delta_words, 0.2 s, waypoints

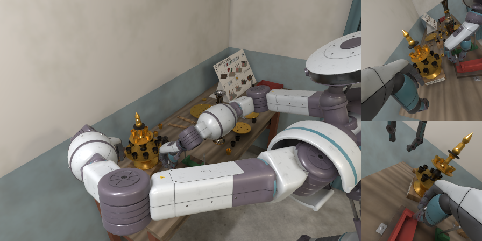R -115 885 929, -4 100 5, -78 -6 62, 7, tips 23 45 153, 30 73 154, 6 72 154. L -343 780 858, 0 100 0, -20 0 -98, 43, tips 21 -26 153, 30 -89 155, 5 -90 155. Base. Camera 983, -4 56 83, 100 7 0

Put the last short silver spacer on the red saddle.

R right 0 close 1t500499500i500501500m500501500 L right 0 open 1t500500500i500500500m500500500 B500500500
